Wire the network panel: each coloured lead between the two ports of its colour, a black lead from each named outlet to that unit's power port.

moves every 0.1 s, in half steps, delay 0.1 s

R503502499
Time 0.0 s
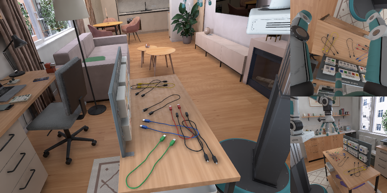C529 R581516569500600500452500412158t500410647i585472647m553573647r447573647l415472647e644414500

B503498500
B512493500
B523486500
B533479500
B540474499
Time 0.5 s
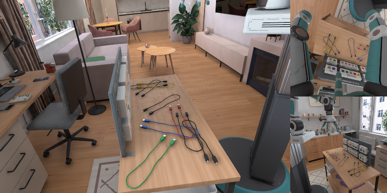C529 R578515575500600500452500412158t500410647i585472647m553573647r447573647l415472647e641414505

B544472499
B543473499
B540475500
B533479500
R506498496 B525484500
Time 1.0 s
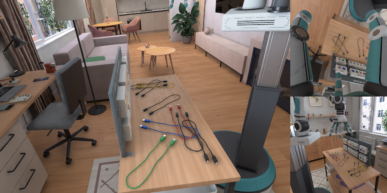C529 R564516600500600500452500412158t500410647i585472647m553573647r447573647l415472647e628414529

B514491500
hold
hold
hold
hold
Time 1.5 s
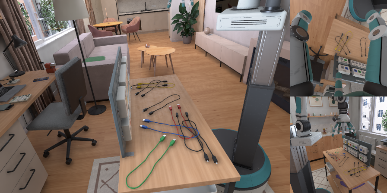C529 R563515605500600500452500413158t500410647i585472647m553573647r447573647l415472647e625413535

hold
hold
hold
hold
hold
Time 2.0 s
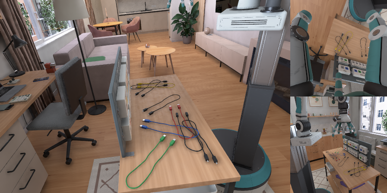C529 R562516605500600500452500412158t500410647i585472647m553573647r447573647l415472647e624414536

R499514491502518505500t500503500i497501500m498498500r502498500l503501500
R493526485507538511500t500506500i494502500m496495500r504495500l506502500
R492532480508548513500t500509500i491503500m495492500r505492500l509503500
R492534480505552515500t500510500i490503500m494492500r506492500l510503500
R489538477505554517500t500509500i490503500m494491500r506491500l510503500
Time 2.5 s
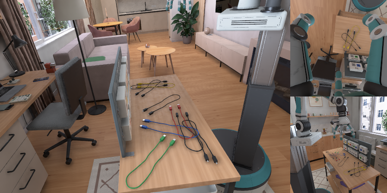C529 R560521602493600505429499430148t500418647i578475647m548566647r452566647l422475647e626413534

R487542476502554518500t500507500i490503500m494491500r506491500l510503500
R488544474500554517500t500505500i490504500m494491500r506491500l510504500
R486548474500554517500t500505500i490504500m494491500r506491500l510504500
R484550473498554518500t500506500i490504500m493491500r507491500l510504500
R483552470495554519500t500508500i490503500m493491500r507491500l510503500
